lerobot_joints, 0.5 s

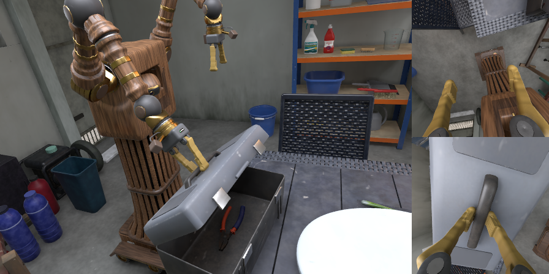R joints 148 19 -17 116 152 -13 -78, 521 -416 246, 64 -9 -76, -75 12 -65, 20. L joints 160 5 32 102 -17 -63 37, 409 91 392, 0 1 -100, 0 -100 -1, 100. Torso joints 372. Camera 818 -948 658, -39 79 -47, 92 38 -13
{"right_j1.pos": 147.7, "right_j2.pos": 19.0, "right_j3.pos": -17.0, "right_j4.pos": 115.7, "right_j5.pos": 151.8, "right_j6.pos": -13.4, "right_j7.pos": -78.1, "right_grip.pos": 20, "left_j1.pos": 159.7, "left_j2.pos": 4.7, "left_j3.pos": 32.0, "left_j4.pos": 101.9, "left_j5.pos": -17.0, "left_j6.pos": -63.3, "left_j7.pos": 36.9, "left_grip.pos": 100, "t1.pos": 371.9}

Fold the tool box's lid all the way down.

{"right_j1.pos": 134.9, "right_j2.pos": 32.0, "right_j3.pos": 5.4, "right_j4.pos": 84.2, "right_j5.pos": 141.3, "right_j6.pos": 35.2, "right_j7.pos": -75.6, "right_grip.pos": 0, "left_j1.pos": 159.8, "left_j2.pos": 4.8, "left_j3.pos": 32.0, "left_j4.pos": 101.9, "left_j5.pos": -17.0, "left_j6.pos": -63.4, "left_j7.pos": 36.9, "left_grip.pos": 100, "t1.pos": 371.2}
